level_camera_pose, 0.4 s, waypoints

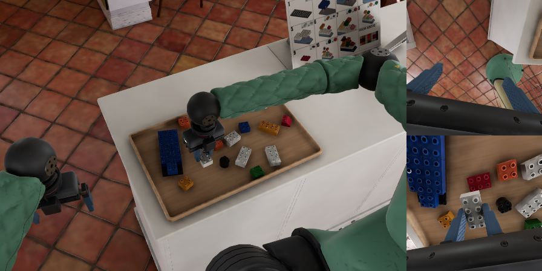R 8 962 652, 0 100 0, 88 0 48, 30. L -309 803 387, 0 100 0, 97 0 26, 110. Base. Camera 1033, 1 80 60, 100 -1 0
R502740413500600500588500548030 L423701347500600500597500526110 B500500500

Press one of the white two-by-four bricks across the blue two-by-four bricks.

R487741423500600500553500585020
